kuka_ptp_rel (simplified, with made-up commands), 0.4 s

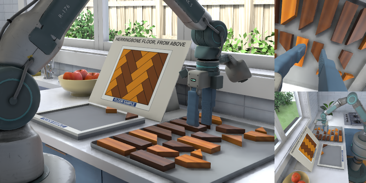R joints -6 34 96 1 51 82, 600 60 59, -2 1 -100, 97 24 -2, 44. Torso joints 196. Base. Camera -115 -853 379, 47 86 -20, 88 -48 -1

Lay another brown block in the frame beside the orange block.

PTP_REL {A1 0.60, A2 1.54, A3 -1.16, A4 0.22, A5 -0.51, A6 -0.09}
GRIP(43.4)
